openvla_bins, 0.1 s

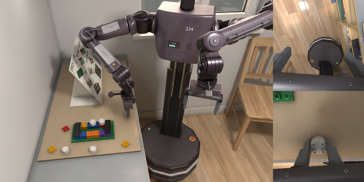R -52 125 1293, 0 78 63, -19 -61 77, 30. L 258 71 904, 0 78 62, -96 -18 23, 110. Base. Camera 1730, 0 -78 -62

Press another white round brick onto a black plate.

126 122 120 128 128 128 0 128 128 128 128 128 128 255 128 128 128
